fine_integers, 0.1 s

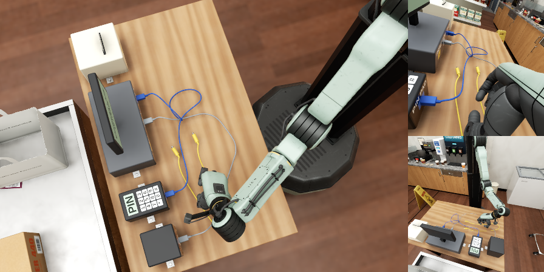R 645 -44 78, 24 -16 -96, -70 -71 -5, 11, tips 22 35 129, 23 78 131, 8 53 90, -13 48 80. Base. Camera 751 93 1423, -17 -19 -97, -76 65 0
64465,-4438,7791,28163,-11678,4399,1117,2229,3490,12871,2323,7780,13069,808,5255,8976,-1345,4817,7990,0,0,0

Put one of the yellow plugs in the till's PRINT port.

63703,-10808,6696,26622,-13490,4439,1151,2153,3449,12935,2299,7798,13075,805,5257,8989,-1343,4820,8020,-2,0,0
